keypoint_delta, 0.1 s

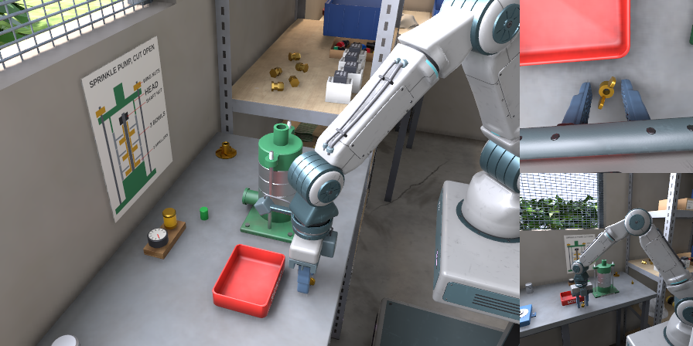R 90 615 561, 0 100 0, 30 0 95, 36. Base. Camera 629, 0 56 83, 100 -1 0

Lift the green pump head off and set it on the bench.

R500489501 B500500500
